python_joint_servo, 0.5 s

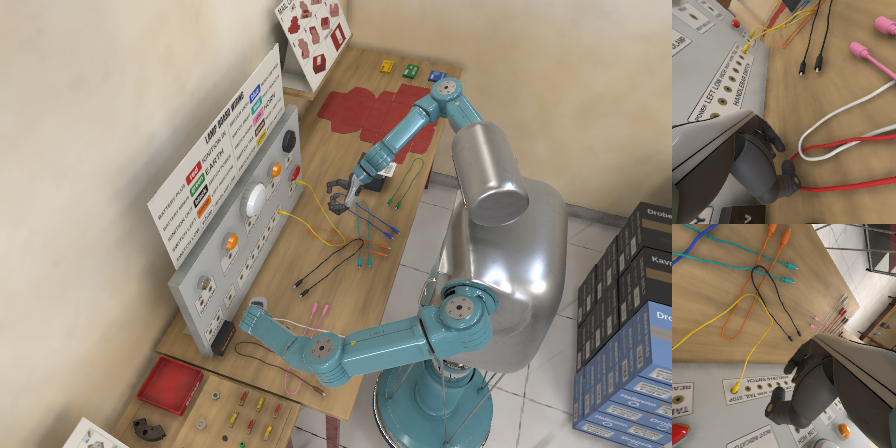R joints 104 60 -117 123 52 -31 -71, 512 -194 206, 92 7 -38, -32 70 -64, 13, tips 18 27 106, 17 67 107, 6 43 74. L joints 71 28 -93 53 111 -34 -63, 601 182 5, 16 7 -99, -40 92 0, 8, tips 18 -30 106, 18 -63 108, 7 -43 74. Torso joints 357. Base. Camera 151 785 1329, 20 -61 -77, -95 -32 0
right.servo_j([1.815, 1.053, -2.044, 2.143, 0.912, -0.536, -1.236])
right.gripper.move(0.013)
right.move_thumb(0.018, 0.027, 0.106)
right.move_index(0.017, 0.067, 0.107)
right.move_middle(0.006, 0.043, 0.074)
left.servo_j([1.233, 0.496, -1.630, 0.922, 1.939, -0.588, -1.103])
left.gripper.move(0.008)
left.move_thumb(0.018, -0.030, 0.106)
left.move_index(0.018, -0.063, 0.108)
left.move_middle(0.007, -0.043, 0.074)
torso.move(0.357)
base.move(0.000, 0.000, 0.000)

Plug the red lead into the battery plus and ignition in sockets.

right.servo_j([1.816, 1.053, -2.044, 2.143, 0.913, -0.535, -1.237])
right.move_index(0.017, 0.066, 0.107)
left.servo_j([1.210, 0.479, -1.613, 0.887, 1.947, -0.587, -1.137])
left.move_index(0.018, -0.063, 0.107)
left.move_middle(0.006, -0.043, 0.074)
